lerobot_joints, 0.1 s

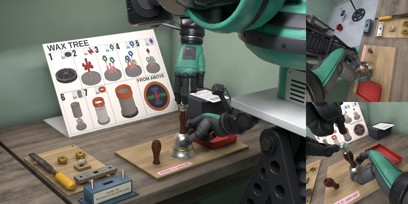R joints -14 -3 -14 91 -15 -18 74, 451 -44 53, 45 64 -62, 82 -57 1, 41, tips 16 20 124, 24 74 125, 7 77 125, -10 40 59, -21 40 54. L joints 73 -4 -92 53 83 -102 -163, 451 -39 181, 19 -15 -97, 72 -65 24, 31, tips 15 -24 124, 24 -70 125, 6 -70 125, -10 -40 66, -21 -39 60. Torso joints 461. Base. Camera -596 724 602, 80 -51 -32, -54 -84 0
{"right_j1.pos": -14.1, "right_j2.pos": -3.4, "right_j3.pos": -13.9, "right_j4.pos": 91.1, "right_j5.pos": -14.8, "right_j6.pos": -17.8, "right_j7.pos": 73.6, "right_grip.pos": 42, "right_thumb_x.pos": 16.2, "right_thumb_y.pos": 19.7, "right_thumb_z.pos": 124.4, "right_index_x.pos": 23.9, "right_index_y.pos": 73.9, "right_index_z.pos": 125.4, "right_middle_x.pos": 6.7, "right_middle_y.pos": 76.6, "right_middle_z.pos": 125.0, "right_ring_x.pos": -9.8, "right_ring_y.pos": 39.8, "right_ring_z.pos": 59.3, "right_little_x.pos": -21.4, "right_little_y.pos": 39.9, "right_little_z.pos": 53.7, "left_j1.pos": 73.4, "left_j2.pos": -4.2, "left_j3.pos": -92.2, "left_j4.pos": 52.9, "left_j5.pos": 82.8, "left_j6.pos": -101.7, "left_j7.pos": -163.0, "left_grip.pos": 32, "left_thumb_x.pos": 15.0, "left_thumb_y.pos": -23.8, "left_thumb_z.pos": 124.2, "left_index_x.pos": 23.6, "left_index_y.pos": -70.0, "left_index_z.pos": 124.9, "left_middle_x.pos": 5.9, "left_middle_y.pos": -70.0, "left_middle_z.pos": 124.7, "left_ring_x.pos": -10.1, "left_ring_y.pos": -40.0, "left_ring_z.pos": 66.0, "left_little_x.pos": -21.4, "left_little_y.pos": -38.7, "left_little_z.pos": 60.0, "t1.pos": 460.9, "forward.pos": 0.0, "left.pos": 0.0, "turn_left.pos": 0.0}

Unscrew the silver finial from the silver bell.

{"right_j1.pos": -14.1, "right_j2.pos": -3.4, "right_j3.pos": -13.8, "right_j4.pos": 91.0, "right_j5.pos": -14.8, "right_j6.pos": -17.7, "right_j7.pos": 73.6, "right_grip.pos": 27, "right_thumb_x.pos": 16.2, "right_thumb_y.pos": 42.7, "right_thumb_z.pos": 118.4, "right_index_x.pos": 22.9, "right_index_y.pos": 62.9, "right_index_z.pos": 123.4, "right_middle_x.pos": 5.7, "right_middle_y.pos": 63.6, "right_middle_z.pos": 122.0, "right_ring_x.pos": -9.8, "right_ring_y.pos": 40.7, "right_ring_z.pos": 57.3, "right_little_x.pos": -21.3, "right_little_y.pos": 40.7, "right_little_z.pos": 52.5, "left_j1.pos": 73.3, "left_j2.pos": -4.1, "left_j3.pos": -92.3, "left_j4.pos": 53.0, "left_j5.pos": 82.6, "left_j6.pos": -101.5, "left_j7.pos": -163.3, "left_grip.pos": 33, "left_thumb_x.pos": 15.4, "left_thumb_y.pos": -23.6, "left_thumb_z.pos": 123.8, "left_index_x.pos": 23.6, "left_index_y.pos": -70.2, "left_index_z.pos": 125.0, "left_middle_x.pos": 5.8, "left_middle_y.pos": -70.2, "left_middle_z.pos": 124.8, "left_ring_x.pos": -10.1, "left_ring_y.pos": -40.0, "left_ring_z.pos": 66.2, "left_little_x.pos": -21.2, "left_little_y.pos": -38.7, "left_little_z.pos": 60.2, "t1.pos": 460.9, "forward.pos": 0.1, "left.pos": 0.0, "turn_left.pos": 0.0}
